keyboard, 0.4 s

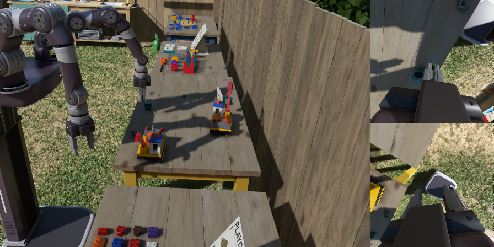R -374 696 1101, 0 100 1, -75 0 -66, 56. L -216 740 1737, 0 100 0, -98 0 -20, 6. Base. Camera 1677, 2 46 89, 100 -4 0

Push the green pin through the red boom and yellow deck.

R> w1 x1 L> r10 x6
